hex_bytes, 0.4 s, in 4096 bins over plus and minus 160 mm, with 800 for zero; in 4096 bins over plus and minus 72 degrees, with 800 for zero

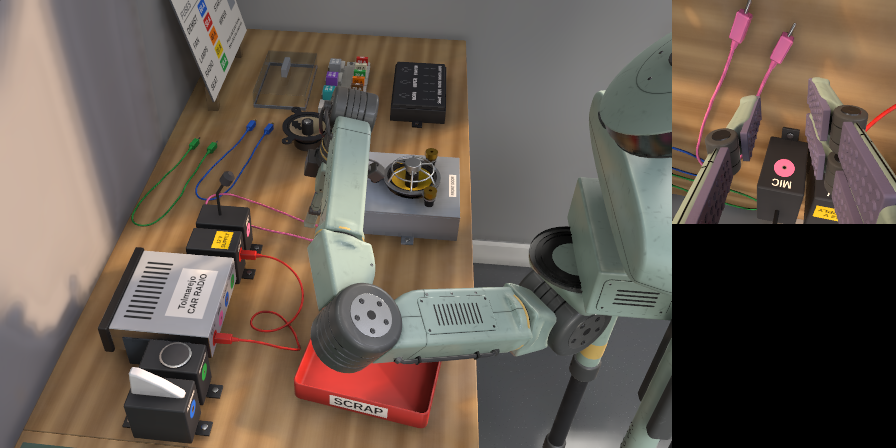R -32 855 1003, -23 96 16, -4 16 -99, 32. Base. Camera 960, 0 66 75, 100 0 0

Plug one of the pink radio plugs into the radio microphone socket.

8AC7A08A27D18C7A80BB9800800800
